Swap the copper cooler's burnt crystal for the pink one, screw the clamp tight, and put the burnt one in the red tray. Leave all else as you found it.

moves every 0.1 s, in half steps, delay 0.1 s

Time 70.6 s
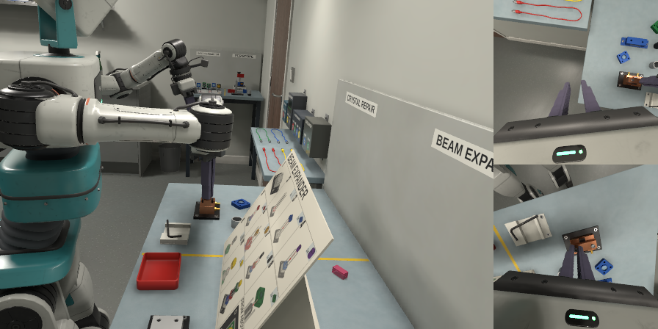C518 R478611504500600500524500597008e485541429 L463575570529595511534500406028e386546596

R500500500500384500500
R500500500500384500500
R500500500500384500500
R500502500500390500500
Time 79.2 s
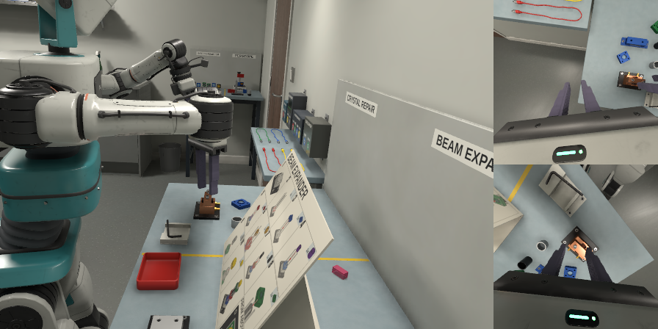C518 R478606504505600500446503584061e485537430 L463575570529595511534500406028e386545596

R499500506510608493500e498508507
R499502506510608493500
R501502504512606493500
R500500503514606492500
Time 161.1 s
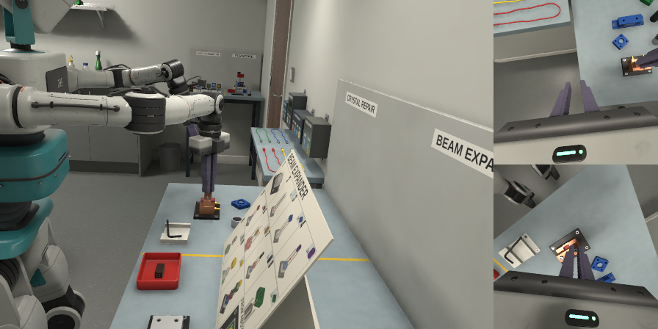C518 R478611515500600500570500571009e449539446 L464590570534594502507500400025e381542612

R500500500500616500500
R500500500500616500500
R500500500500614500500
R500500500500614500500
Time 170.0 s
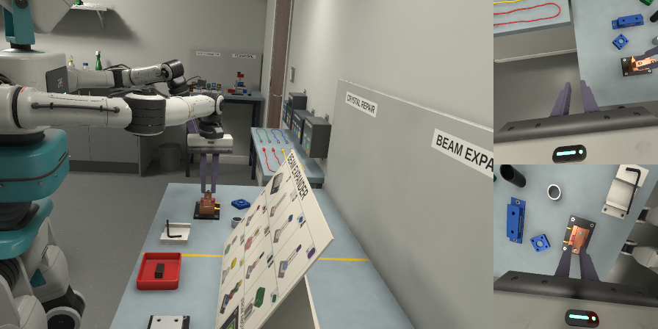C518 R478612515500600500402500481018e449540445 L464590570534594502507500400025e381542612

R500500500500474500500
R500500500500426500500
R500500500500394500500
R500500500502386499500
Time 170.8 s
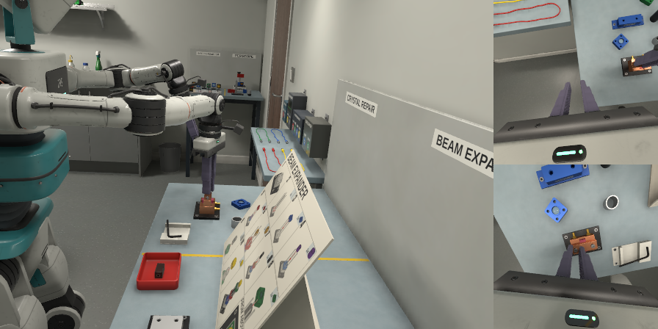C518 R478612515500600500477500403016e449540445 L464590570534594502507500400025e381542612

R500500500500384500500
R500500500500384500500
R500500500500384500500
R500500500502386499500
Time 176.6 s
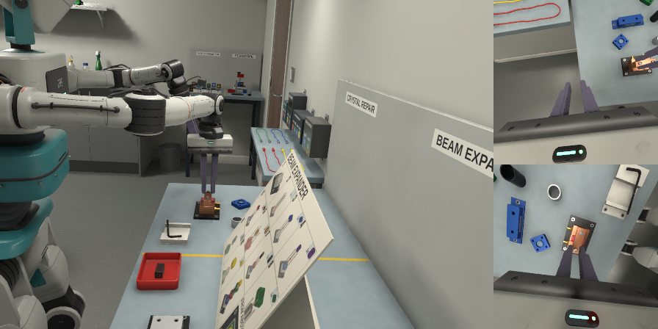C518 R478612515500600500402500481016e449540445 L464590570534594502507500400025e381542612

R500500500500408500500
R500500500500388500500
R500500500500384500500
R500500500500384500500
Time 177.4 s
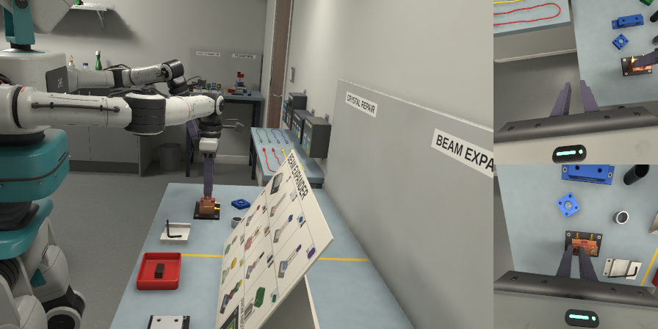C518 R478612515500600500510500401016e449540446 L464590570534594502507500400025e381542612

R500500500500384500500
R500500500500386500500
R500500500500386500500
R500500500501384502500
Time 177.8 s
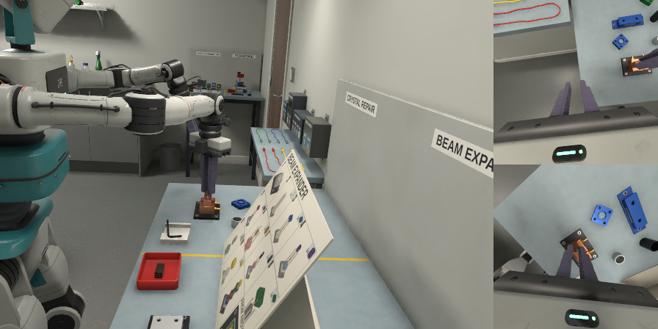C518 R478612515500600499584500445016e449540446 L464590570534594502507500400025e381542612

R500500500501384502500
R500500500500384500500
R500500500500384500500
R500500500500384500500
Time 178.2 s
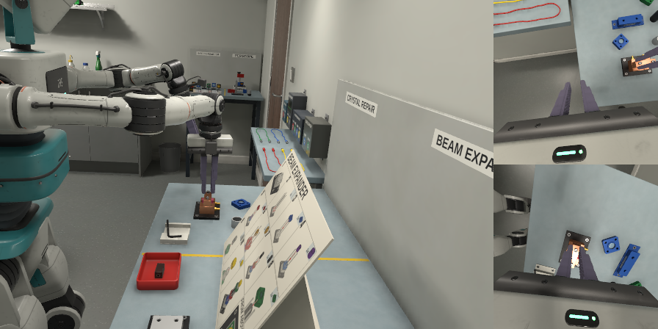C518 R478612514500600500595500530016e449540445 L464590570534594502507500400025e381542612

R500500500500384500500
R500500500500384500500
R500500500500384500500
R500500500500386500500
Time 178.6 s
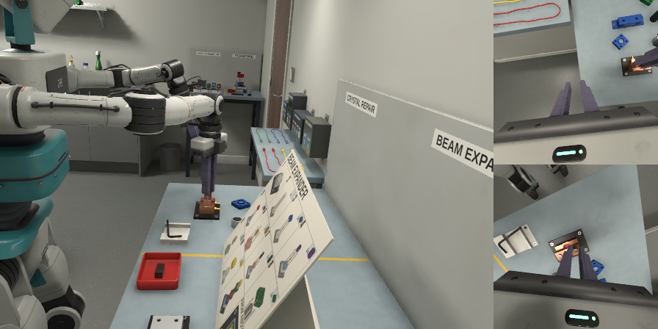C518 R478612515500600500536500593016e449540445 L464590570534594502507500400025e381542612

R500500500500386500500
R500500500500384500500
R500500500500392500484
R500500500500434500500
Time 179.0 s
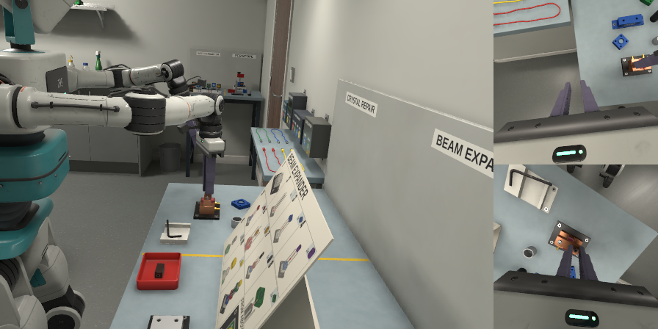C518 R478612515500600500451500587016e449540445 L464590570534594502507500400025e381542612

R500500500500478500500
hold
R500500500500500500500
hold
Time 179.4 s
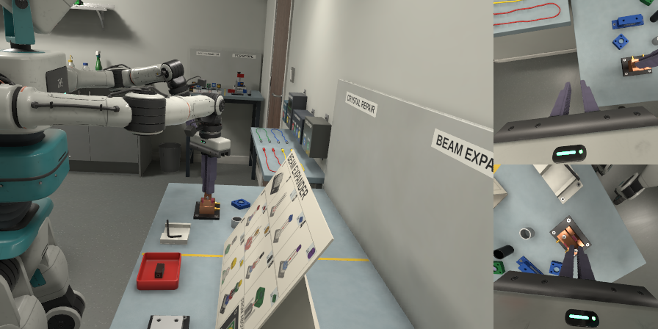C518 R478612515500600500428500569009e449540445 L464590570534594502507500400025e381542612

R500500500500508500500
R500500500500548500500
R500500500500592500500
R500500500500612500500
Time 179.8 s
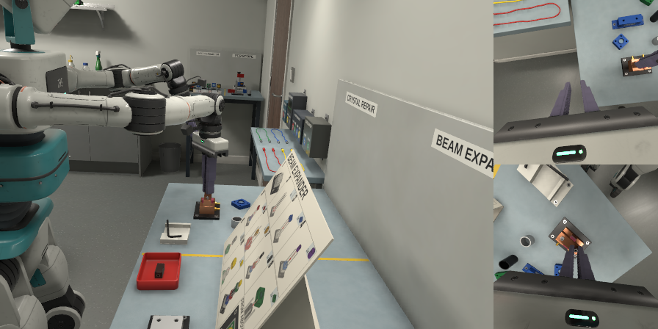C518 R478612515500600500448500585009e449540445 L464590570534594502507500400025e381542612

R500500500500616500500
R500500500500616500500
R500500500500616500500
R500500500500616500500
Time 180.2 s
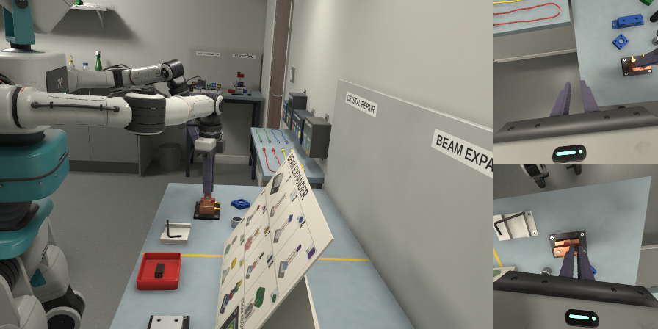C518 R478612515500600500533500594009e449540445 L464590570534594502507500400025e381542612

R500500500500616500500
R500500500500616500500
R500500500500616500500
R500500500500616500500
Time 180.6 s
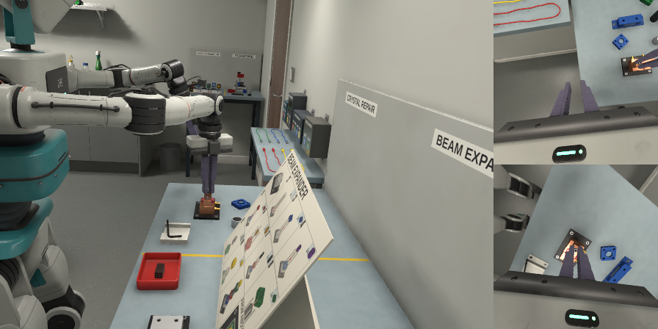C518 R478612515500600500594500534009e449540445 L464590570534594502507500400025e381542612

R500500500500614500500
R500500500500614500500
R500500500500616500500
R500500500500616500500
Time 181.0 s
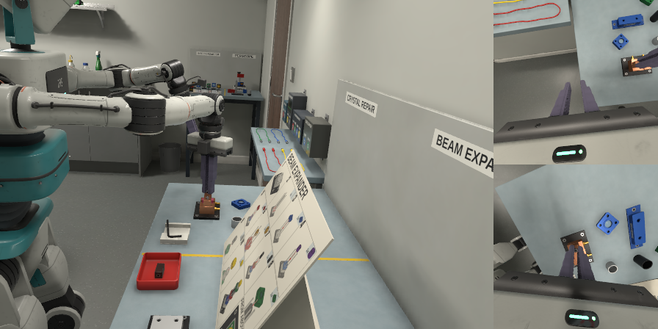C518 R478612515500600500586500449009e449540446 L464590570534594502507500400025e381542612

R500500500500616500500
R500500500500616500500
R500500500500616500500
R500500500500616500500
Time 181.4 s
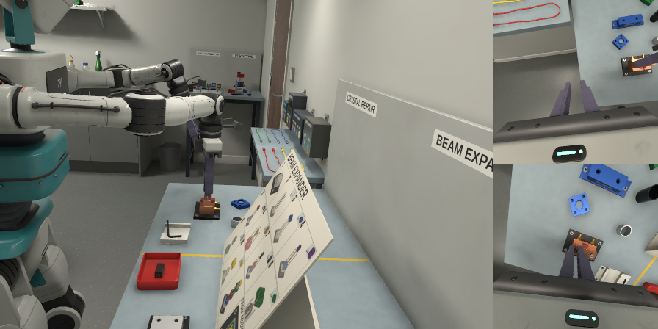C518 R478612515500600500514500401009e449540446 L464590570534594502507500400025e381542612

R500500500500616500500
R500500500500616500500
R500500500500616500500
R500500500500616500500
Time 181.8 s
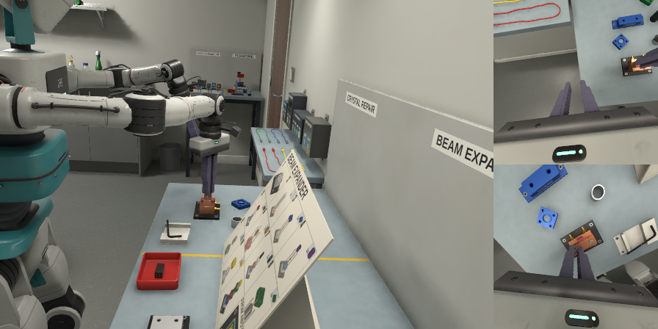C518 R478612515500600500432500427009e449540446 L464590570534594502507500400025e381542612

R500500500500608500500
R500500500500566500500
R500500500500522500500
hold
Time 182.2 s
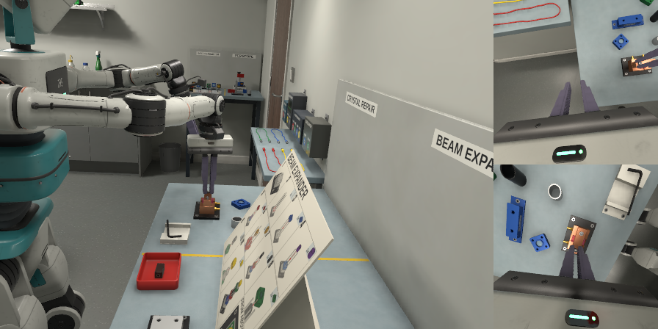C518 R478612515500600500402500480009e449540445 L464590570534594502507500400025e381542612

hold
R500500500500500500510
R500500500500500500507
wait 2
R500500500500474500500
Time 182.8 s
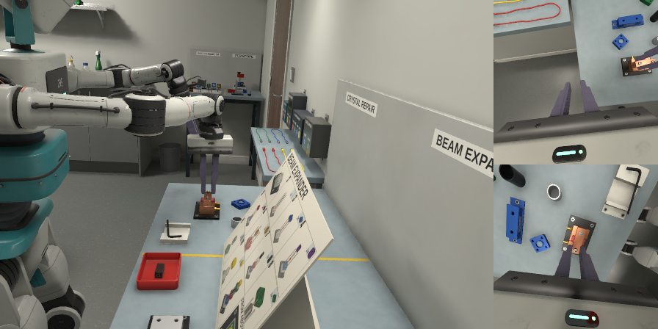C518 R478612515500600500402500481019e449540445 L464590570534594502507500400025e381542612

R500500500500426500500
R500500500500394500500
R500500500500386500500
R500500500500384500500
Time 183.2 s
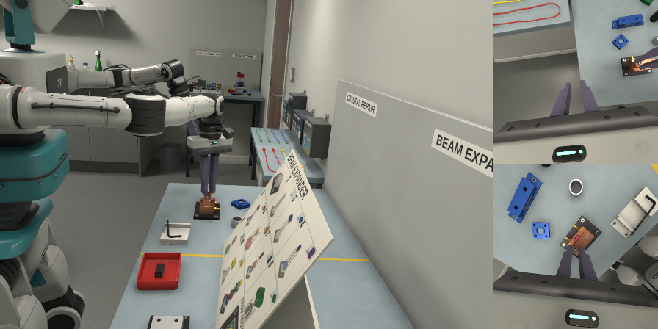C518 R478612515499600500422500437016e449540445 L464590570534594502507500400025e381542612

R500500500502384499500
R500500500502384499500
R500500500500384500500
R500500500500384500500
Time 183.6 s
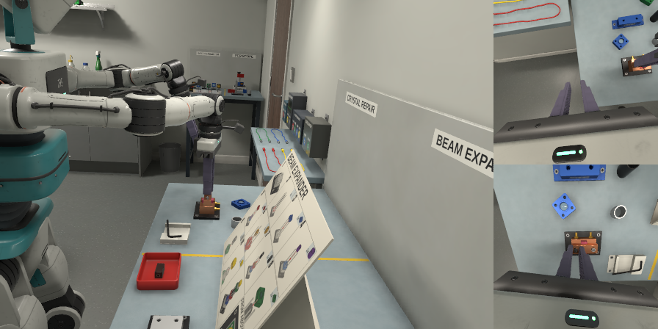C518 R478612515500600500499500400016e449540445 L464590570534594502507500400025e381542612

R500500500500384500500
R500500500500384500500
R500500500500384500500
R500500500500384500500
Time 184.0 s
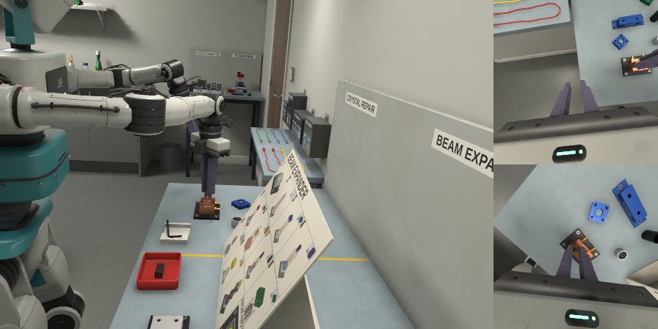C518 R478612514500600500577500436016e449540446 L464590570534594502507500400025e381542612

R500500500500386500500
R500500500500386500500
R501498502500384500500
R501498502500384500500
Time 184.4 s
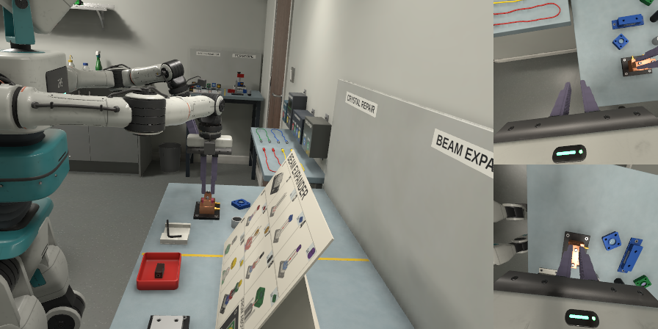C518 R478612514500600499598500519016e449540446 L464590570534594502507500400025e381542612

R500500500500384500500
R500502500500384500500
R500500500500384500500
R500500500500384500500
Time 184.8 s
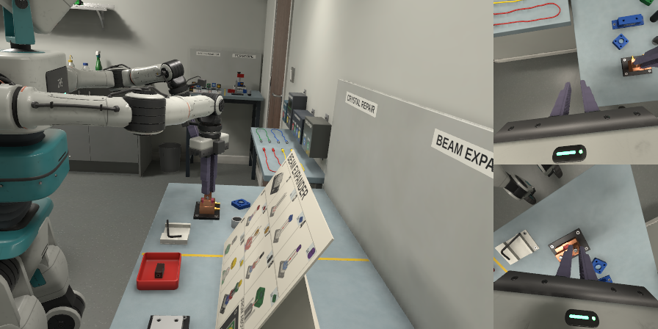C518 R478612515500600500547500588016e449540445 L464590570534594502507500400025e381542612

R500500500500384500500
R499500498500384500500
R499500498500386500500
R500500500500412500484
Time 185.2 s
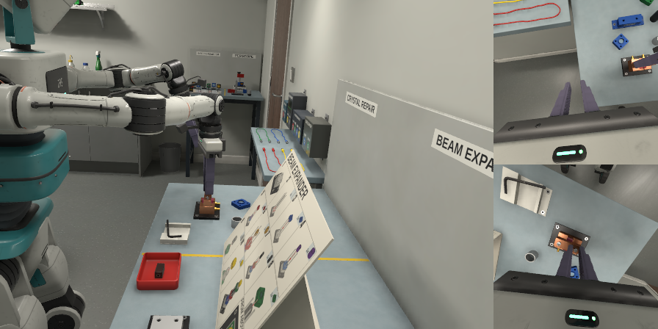C518 R478612515500600500461500592016e449540445 L464590570534594502507500400025e381542612

R500500500500458500500
hold
R500500500
hold
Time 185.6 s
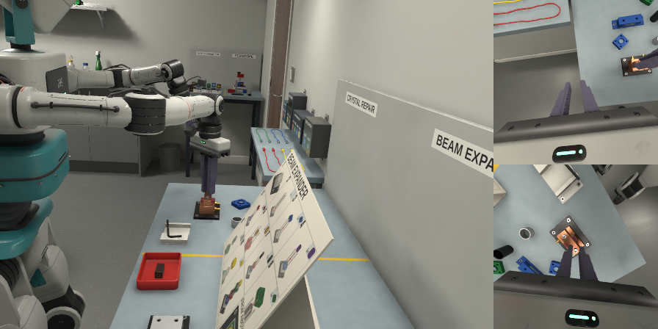C518 R478612515500600501428500569016e449540445 L464590570534594502507500400025e381542612

hold
R500500500500526500500
R500500500498572501500
R500500500498604501500
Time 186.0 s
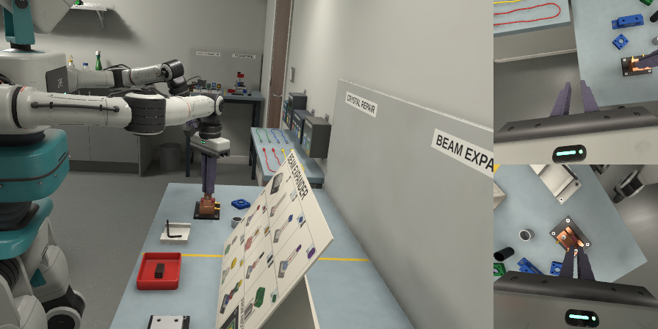C518 R478612515500600501434500575008e449540445 L464590570534594502507500400025e381542612

R500500500500614500500
R500500500500616500500
R500500500500616500500
R500500500500616500500
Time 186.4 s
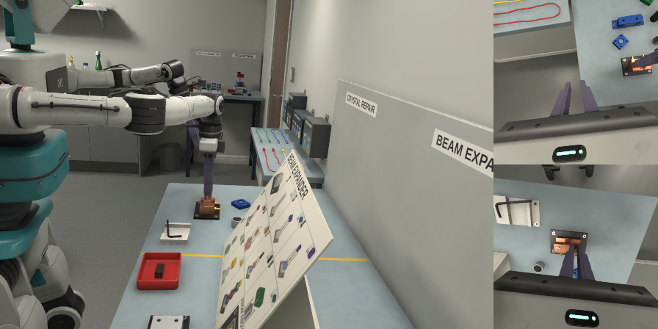C518 R478612515500600500511500599008e449540445 L464590570534594502507500400025e381542612

R500500500500616500500
R500500500500616500500
R500500500500616500500
R500500500500616500500
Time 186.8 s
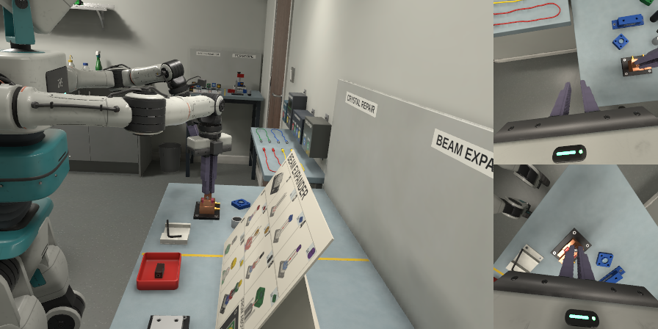C518 R478612515500600500584500554008e449540445 L464590570534594502507500400025e381542612

R500500500500616500500
R500500500500616500500
R500500500500616500500
R500500500500616500500
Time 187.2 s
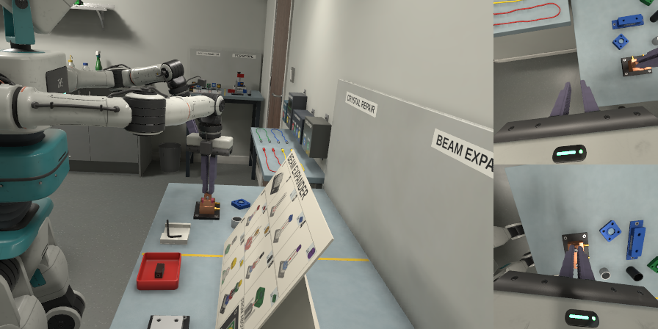C518 R478612515500600500595500469008e449540445 L464590570534594502507500400025e381542612

R500500500500616500500
R500500500500614500500
R500500500500614500500
R500500500500616500500
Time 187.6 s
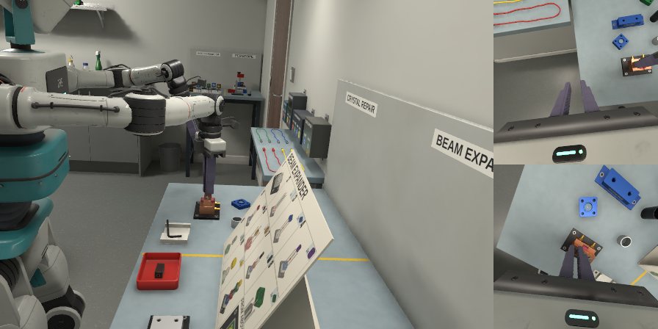C518 R478612515500600500536500407008e449540446 L464590570534594502507500400025e381542612

R500500500500616500500
R500500500500618500500
R500500500500618500500
R500500500500616500500
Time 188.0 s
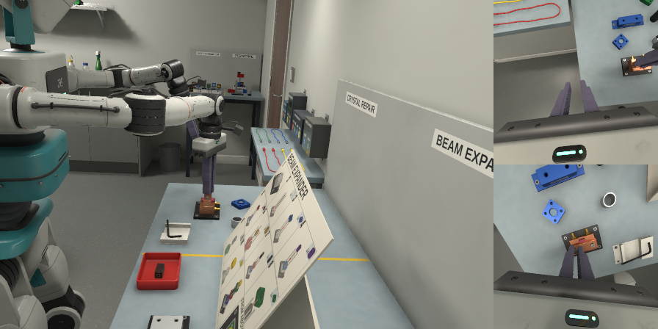C518 R478612515500600500450500413009e449540445 L464590570534594502507500400025e381542612

R500500500500616500500
R500500500500590500500
R500500500500544500500
hold
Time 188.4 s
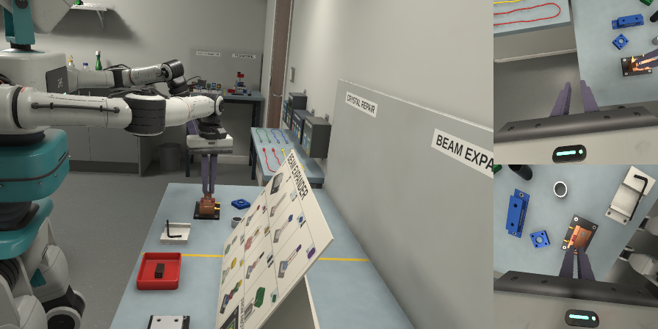C518 R478612515500600500403500475009e449540445 L464590570534594502507500400025e381542612

hold
R500500500500500500510
R500500500500500500509
hold
hold
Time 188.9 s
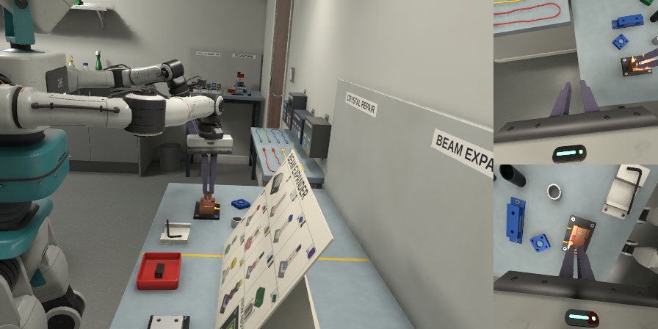C518 R478612515500600500402500480009e449540445 L464590570534594502507500400025e381542612

hold
R500492500
R500480500 L500502497500502500500
R500462497 L499504478501510502500
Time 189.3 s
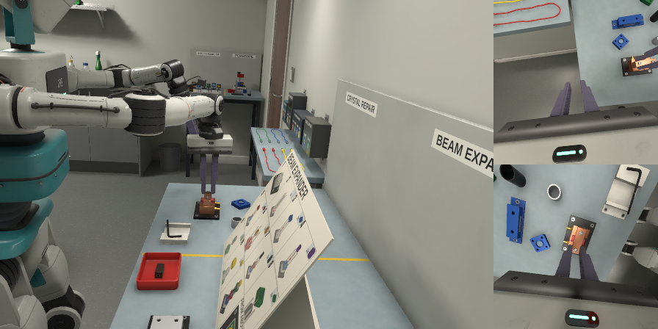C518 R478611515500600500402500480018e449540445 L464590570534594502507500400025e381542612

R501448492500496500506 L495508454504520505500
R506450465500482497500 L492512423505530506500
R513458438500466493500 L492514399504540509500
R517472412500454490500 L492516389504546509500
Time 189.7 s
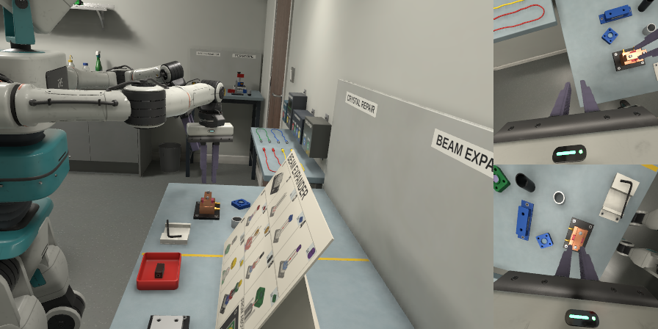C518 R478602511501600500403501474018e450535441 L463592560532595499492502400025e386543609

R519484398499448488500 L492516389505546506500
R521490392498444487500 L489518388503546508500e560502450
R521490392496444488500 L489518388502546506500e558500447
R521490392494444489500 L490516390501546504500
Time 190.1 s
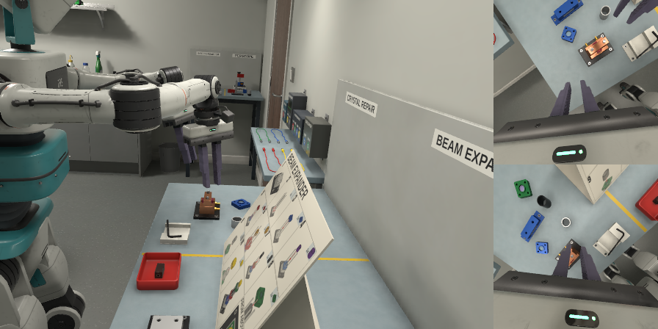C518 R483597490511599502421510440024e451532417 L461596535524597493458504409025e400544599

R521488392493444488500 L490514390501548504500
R521488392492444486500 L492516389498548504500
R521488392489444486500 L492516389498546504500
R520488393488444487500 L490516390498546501500
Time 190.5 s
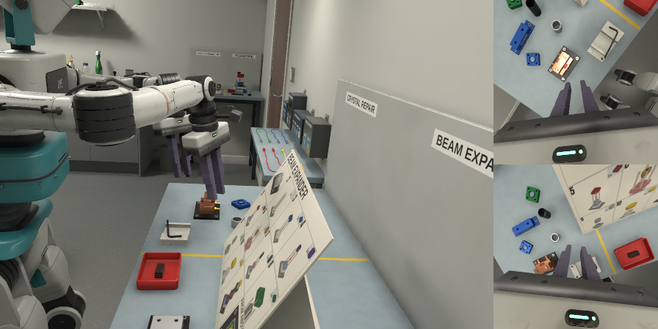C518 R488594466520598505455513412024e445532393 L459599510517598486428502431025e412545585

R521488392488444487500 L490516390497546500500
R521488392486446485500 L490516390496546501500
R520488397486448485500 L490518397496542501500
R516490418489458488500 L493528420494532499500
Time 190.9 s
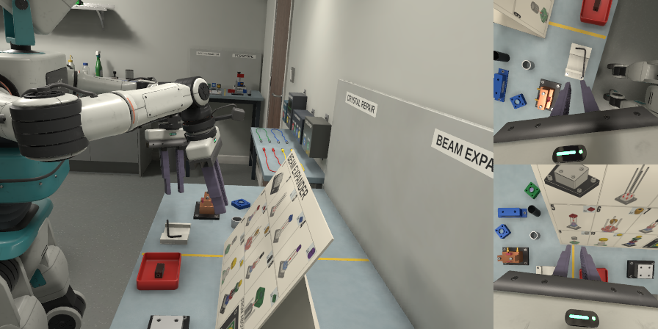C518 R492592441528596506497507400024e433532374 L457603485509598480408500461025e421547567

R510494443491470492500 L496538451496522498500
R505498474494484495500 L499536478497510500500
R502500493 L500528493
L501518502
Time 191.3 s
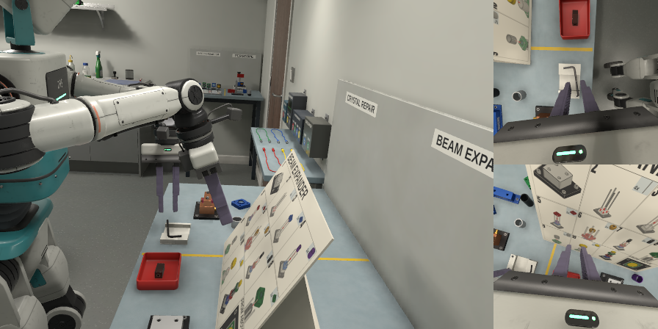C518 R495590428534594508521500402024e425534365 L455610473505597477402500478025e423551558

hold
hold
hold
L499508498
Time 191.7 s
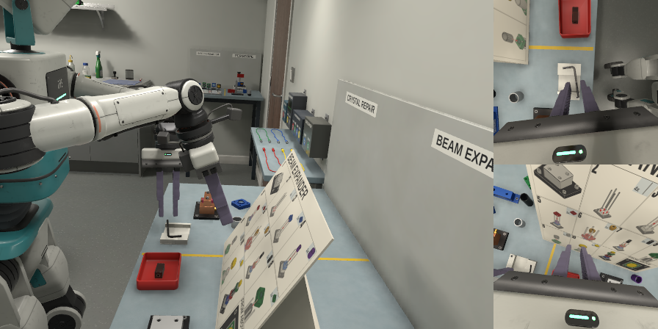C518 R495590428534594507521500402024e425534365 L456613473505597476403500478025e423552558

L499518498500502500500
L497528500
L497534500
L500532500
